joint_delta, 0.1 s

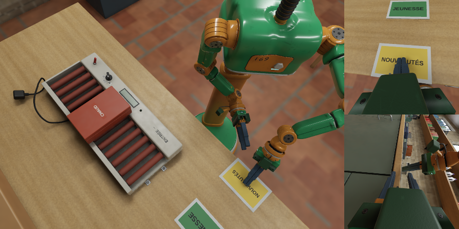R joints -15 5 -58 70 -121 -61 36, 319 -3 -10, 99 14 0, 0 0 100, 34. L joints 80 19 -117 90 -148 38 -106, 465 -12 6, 54 -36 -76, -57 -82 -1, 0. Torso joints 861. Camera 636 -312 892, -43 1 -90, -5 100 4

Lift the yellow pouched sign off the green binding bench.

R500499500499500500500500 L498511499515491505504505
